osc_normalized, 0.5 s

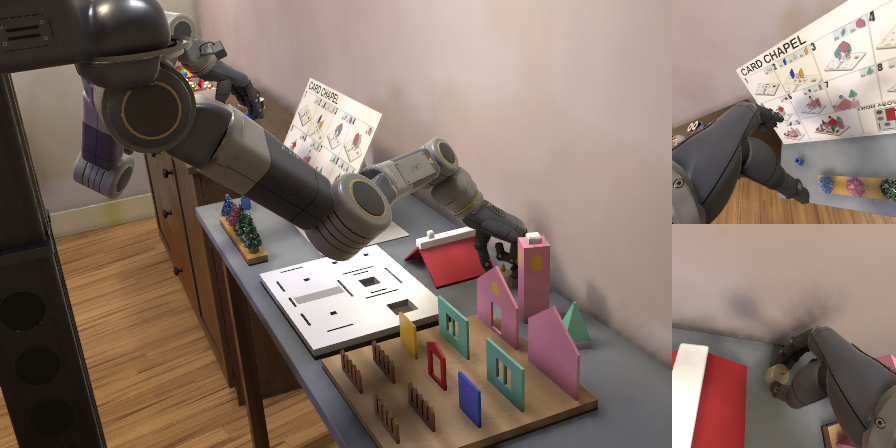R 645 -61 14, 0 0 -100, 89 -46 0, 24, tips 15 28 124, 24 66 126, 6 68 125, -10 41 62, -21 40 56. L 331 470 223, 0 0 -100, -91 -43 0, 96, tips 15 12 123, 21 -106 124, 4 -106 125, -13 -107 122, -28 -104 102. Base. Camera -2 -1113 635, 29 88 -39, 93 -35 -9

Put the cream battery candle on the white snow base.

[0.002, 0.001, 0.108, 0.000, 0.000, 0.000, 0.79, 0.000, 0.000, 0.000, 0.000, 0.000, 0.000, 0.000, 0.000, 0.000, 0.000, 0.000, 0.000, 0.000, 0.000, 0.000, 0.000, 0.000, 0.000, 0.000, 0.000, 0.000, -1.00, 0.000, 0.000, 0.000, 0.000, 0.000, 0.000, 0.000, 0.000, 0.000, 0.000, 0.000, 0.000, 0.000, 0.000, 0.000, 0.000, 0.000, 0.000]
